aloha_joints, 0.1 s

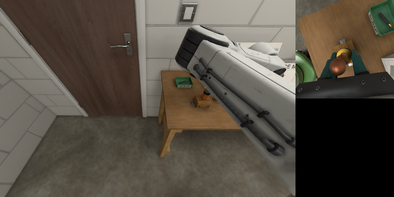R joints 4 90 106 103 102 97 -163, 749 -324 135, 24 33 -91, 81 -59 0, 35. Torso joints 436. Base. Head -25 50. Camera 512 163 553, 58 -27 -77, -42 -91 0
[0.075, 1.565, 1.856, 1.803, 1.774, 1.697, -2.836, 0.37, 0.436, 0.000, 0.000, 0.000, -0.429, 0.874]

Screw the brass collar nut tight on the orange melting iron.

[0.017, 1.595, 1.911, 1.939, 1.909, 1.598, -2.575, 0.21, 0.436, 0.000, 0.000, 0.000, -0.431, 0.874]
